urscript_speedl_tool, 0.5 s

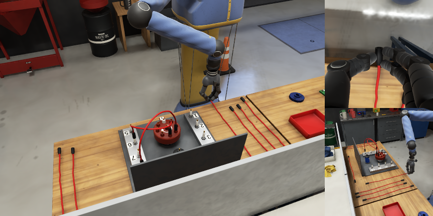R 256 980 1170, 0 100 0, 95 0 31, 9, tips 0 -16 176, 15 15 178, -15 15 178. Base. Camera 1003, -3 67 74, 100 4 0

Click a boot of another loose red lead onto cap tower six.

speedl(in_tool([0.001, 0.001, 0.002, -0.01, 0.02, 0.00]), a=5)
rq_move(255)
set_thumb([0.000, -0.026, 0.012])
set_index([0.000, 0.019, 0.009])
set_middle([0.000, 0.019, 0.008])
set_base([0.000, 0.000, 0.000])
